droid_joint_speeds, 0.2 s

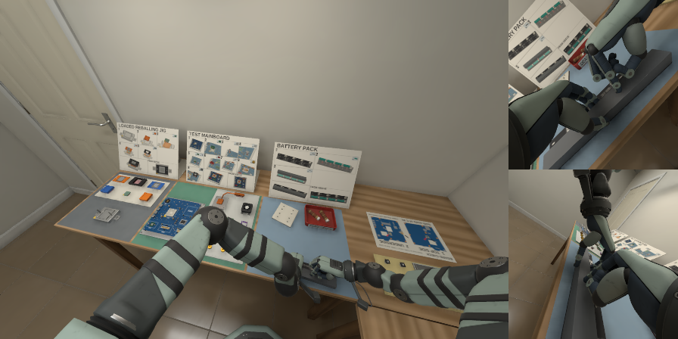R joints 85 57 20 98 -37 -29 -104, 350 -206 32, -2 50 -87, 44 78 44, 0, tips 18 37 67, 15 39 104, 5 37 62, -8 34 56. L joints 79 -13 58 92 45 50 -9, 365 -156 23, 0 -17 -99, -94 32 -5, 24, tips 13 -18 104, 18 -55 106, 4 -54 105, -11 -53 103. Torso joints 805. Base. Camera 131 1 746, 74 3 -67, 4 -100 0

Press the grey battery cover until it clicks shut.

[0.40, 0.13, -0.21, 0.31, 0.15, 0.03, -0.07, 1.00, 0.000, 0.000, 0.000, 0.000, 0.000, 0.000, 0.000, 0.000, 0.000, 0.000, 0.000, 0.000, 0.00, 0.00, 0.01, 0.02, 0.03, 0.02, 0.03, 0.89, 0.000, 0.000, 0.000, 0.000, 0.000, 0.000, 0.000, 0.000, 0.000, 0.000, 0.000, 0.000, 0.000, 0.000, 0.000, 0.00]
